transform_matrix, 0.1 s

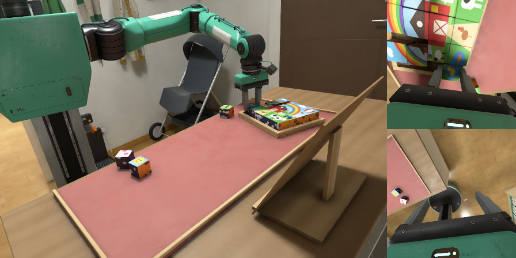R 515 -198 330, 0 0 -100, 0 -100 0, 110. L 359 647 52, -1 1 -100, -8 -100 0, 39. Base. Camera 1077 73 385, -83 38 -41, 46 88 -11
right matrix: 1.000 -0.001 -0.002 0.515 -0.001 -1.000 -0.002 -0.198 -0.002 0.002 -1.000 0.330; gripper: 0.110
left matrix: 0.996 -0.085 -0.011 0.359 -0.085 -0.996 0.005 0.647 -0.011 -0.004 -1.000 0.052; gripper: 0.039
base: 0.000 0.000 0.000

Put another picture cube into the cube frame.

right matrix: 1.000 -0.001 -0.001 0.515 -0.001 -1.000 -0.001 -0.199 -0.001 0.001 -1.000 0.330
left matrix: 0.996 -0.085 -0.010 0.358 -0.085 -0.996 0.005 0.641 -0.010 -0.004 -1.000 0.052; gripper: 0.035
